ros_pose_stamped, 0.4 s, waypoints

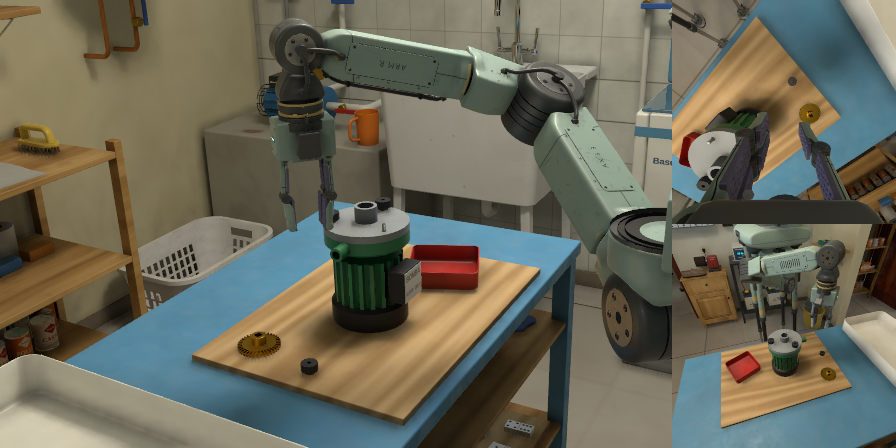R 720 -57 243, 0 0 -100, 77 64 0, 38. Base. Camera 170 943 676, 42 -83 -37, -90 -43 -6
pose: {position: {x: 0.7198, y: -0.0575, z: 0.2434}, orientation: {x: -0.426, y: -0.905, z: -0.002, w: 0.000}}
gripper: {position: 0.0379}
base: {forward: 0.0000, left: 0.0000, turn_left: 0.000}

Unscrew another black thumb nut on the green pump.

pose: {position: {x: 0.7405, y: -0.1473, z: 0.2434}, orientation: {x: -0.763, y: -0.647, z: 0.000, w: 0.000}}
gripper: {position: 0.0386}
base: {forward: 0.0002, left: 0.0005, turn_left: 0.000}
